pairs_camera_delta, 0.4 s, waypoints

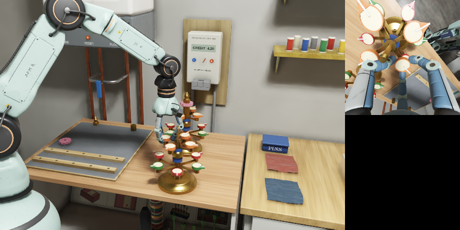R -24 76 1147, -2 94 33, -100 -2 -1, 32, tips 0 -24 147, 21 12 148, -21 12 148. Base. Camera 676, 0 -93 -38

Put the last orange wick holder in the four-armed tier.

position x=+0 y=+0 z=+0 grip=-17 thumb thumb_x=+0 thumb_y=+16 thumb_z=-7 index index_x=-17 index_y=-11 index_z=-10 middle middle_x=+17 middle_y=-10 middle_z=-10 | base forward=+0 left=+0 turn_left=+0.0
